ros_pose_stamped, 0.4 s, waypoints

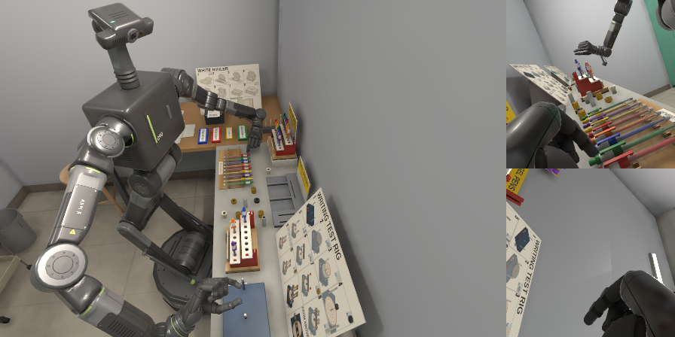R 457 -429 235, 97 21 16, -26 87 42, 9, tips 15 30 124, 16 64 125, 6 44 74, -10 41 66, -21 39 60. L 252 383 43, -16 -58 -80, -29 80 -53, 9, tips 15 -30 124, 15 -64 126, 6 -43 74, -10 -41 66, -21 -39 60. Base. Camera 599 -689 928, -21 71 -67, 97 25 -4
right_pose: {position: {x: 0.4574, y: -0.4293, z: 0.2351}, orientation: {x: 0.074, y: 0.643, z: 0.243, w: 0.723}}
right_gripper: {position: 0.0094}
right_thumb: {thumb_x: 0.0152, thumb_y: 0.0297, thumb_z: 0.1244}
right_index: {index_x: 0.0156, index_y: 0.0644, index_z: 0.1253}
right_middle: {middle_x: 0.0063, middle_y: 0.0438, middle_z: 0.0738}
right_ring: {ring_x: -0.0098, ring_y: 0.0405, ring_z: 0.0657}
right_little: {little_x: -0.0210, little_y: 0.0387, little_z: 0.0598}
left_pose: {position: {x: 0.2521, y: 0.3827, z: 0.0433}, orientation: {x: 0.114, y: -0.941, z: 0.295, w: 0.122}}
left_gripper: {position: 0.0090}
left_thumb: {thumb_x: 0.0150, thumb_y: -0.0298, thumb_z: 0.1242}
left_index: {index_x: 0.0149, index_y: -0.0642, index_z: 0.1260}
left_middle: {middle_x: 0.0061, middle_y: -0.0434, middle_z: 0.0744}
left_ring: {ring_x: -0.0099, ring_y: -0.0406, ring_z: 0.0658}
left_little: {little_x: -0.0215, little_y: -0.0391, little_z: 0.0596}
base: {forward: 0.0000, left: 0.0000, turn_left: 0.000}

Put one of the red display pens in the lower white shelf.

right_pose: {position: {x: 0.4573, y: -0.4294, z: 0.2352}, orientation: {x: 0.074, y: 0.643, z: 0.243, w: 0.723}}
right_gripper: {position: 0.0096}
right_thumb: {thumb_x: 0.0149, thumb_y: 0.0297, thumb_z: 0.1245}
right_index: {index_x: 0.0151, index_y: 0.0646, index_z: 0.1252}
right_middle: {middle_x: 0.0061, middle_y: 0.0439, middle_z: 0.0735}
right_ring: {ring_x: -0.0098, ring_y: 0.0406, ring_z: 0.0655}
right_little: {little_x: -0.0207, little_y: 0.0386, little_z: 0.0599}
left_pose: {position: {x: 0.2497, y: 0.3723, z: 0.0246}, orientation: {x: 0.114, y: -0.941, z: 0.294, w: 0.121}}
left_gripper: {position: 0.0093}
left_thumb: {thumb_x: 0.0148, thumb_y: -0.0302, thumb_z: 0.1243}
left_index: {index_x: 0.0147, index_y: -0.0632, index_z: 0.1259}
left_middle: {middle_x: 0.0057, middle_y: -0.0436, middle_z: 0.0740}
left_ring: {ring_x: -0.0099, ring_y: -0.0406, ring_z: 0.0655}
left_little: {little_x: -0.0213, little_y: -0.0391, little_z: 0.0590}
base: {forward: -0.0002, left: -0.0001, turn_left: 0.000}
